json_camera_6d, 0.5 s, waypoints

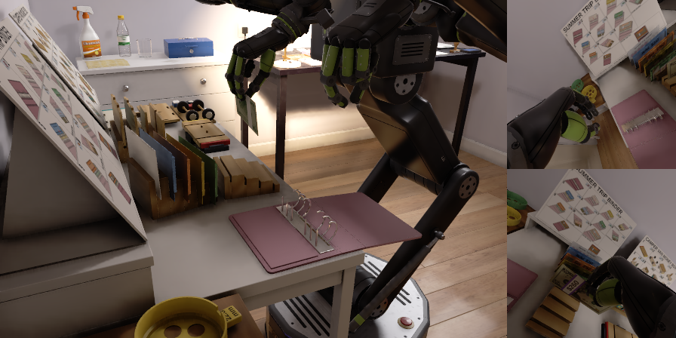R -13 -151 856, -20 92 35, -92 -5 -39, 0, tips 16 46 122, 21 58 126, 4 58 125, -10 40 66, -21 39 59. L 135 -105 611, 0 91 41, 90 -18 40, 11, tips 15 -34 124, 24 -60 125, 6 -61 125, -10 -40 66, -22 -39 59. Base. Camera 418, 0 -91 -41
{"right": {"position": [-0.013, -0.151, 0.856], "rotation": [0.344, 0.396, -0.852, -0.918, -0.047, -0.393], "gripper": 0.000, "thumb": [0.016, 0.046, 0.122], "index": [0.021, 0.058, 0.126], "middle": [0.004, 0.058, 0.125], "ring": [-0.010, 0.040, 0.066], "little": [-0.021, 0.039, 0.059]}, "left": {"position": [0.135, -0.105, 0.611], "rotation": [-0.441, -0.369, 0.818, 0.898, -0.182, 0.401], "gripper": 0.011, "thumb": [0.015, -0.034, 0.124], "index": [0.024, -0.060, 0.125], "middle": [0.006, -0.061, 0.125], "ring": [-0.010, -0.040, 0.066], "little": [-0.022, -0.039, 0.059]}, "base": [0.000, 0.000, 0.000]}

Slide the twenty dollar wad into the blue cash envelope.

{"right": {"position": [-0.167, -0.142, 0.793], "rotation": [0.556, 0.429, -0.711, -0.755, -0.097, -0.649], "gripper": 0.000, "thumb": [0.017, 0.059, 0.116], "index": [0.020, 0.050, 0.123], "middle": [0.004, 0.053, 0.123], "ring": [-0.010, 0.040, 0.066], "little": [-0.021, 0.039, 0.059]}, "left": {"position": [0.135, -0.106, 0.610], "rotation": [-0.441, -0.370, 0.818, 0.897, -0.183, 0.401], "gripper": 0.011, "thumb": [0.015, -0.034, 0.124], "index": [0.024, -0.060, 0.125], "middle": [0.006, -0.060, 0.125], "ring": [-0.010, -0.040, 0.066], "little": [-0.021, -0.039, 0.060]}, "base": [0.000, 0.000, 0.000]}
